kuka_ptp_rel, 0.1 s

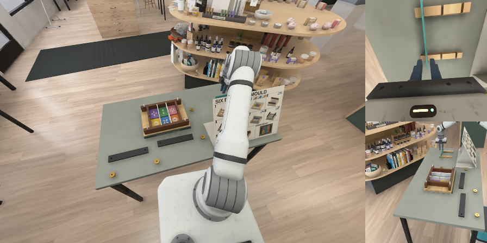R joints 24 57 65 0 59 61, 691 -281 914, 0 0 -100, -100 -9 0, 18. Torso joints 540. Base. Camera -3 137 1563, 59 -11 -80, -18 -98 0

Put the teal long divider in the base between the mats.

PTP_REL {A1 -0.03, A2 0.26, A3 -0.01, A4 0.00, A5 -0.25, A6 0.03}
